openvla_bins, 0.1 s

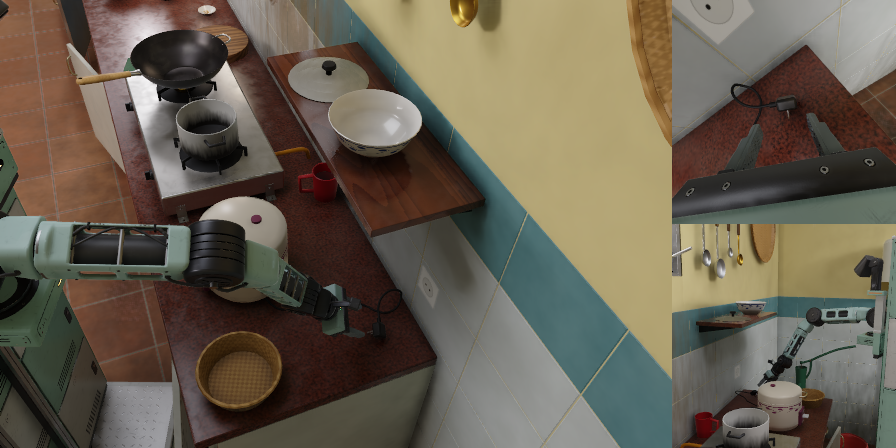R 53 239 1461, 59 36 72, 8 86 -50, 62. Camera 2100, 5 -68 -73

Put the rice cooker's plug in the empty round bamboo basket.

133 131 133 128 129 129 143
